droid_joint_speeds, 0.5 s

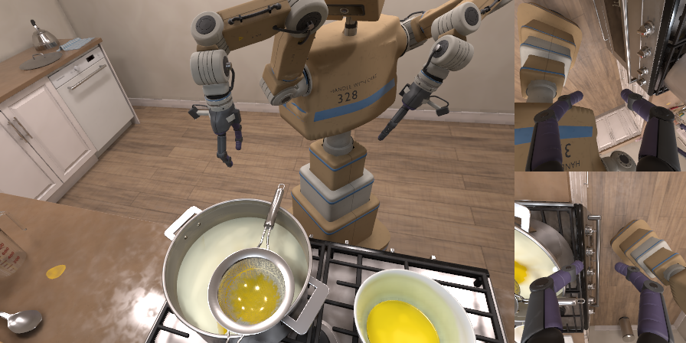R joints 149 -3 81 113 70 57 11, 182 -515 1156, -1 2 -100, -69 72 2, 48, tips 0 -34 146, 0 30 147. L joints 129 -3 -103 86 -41 47 -41, 300 -95 1102, -22 -41 -88, 46 -84 28, 58, tips 0 40 146, 0 -34 146. Torso joints 489. Camera 751 -677 1631, -68 26 -69, 47 87 -13

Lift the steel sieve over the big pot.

[0.09, 0.02, 0.29, -0.24, 0.05, 0.07, -0.26, 0.68, 0.000, 0.008, 0.000, 0.000, 0.001, 0.000, -0.31, 0.21, 0.20, 0.11, 0.11, -0.29, 0.34, 0.56, 0.000, -0.003, 0.002, 0.000, -0.019, 0.003, 0.000]
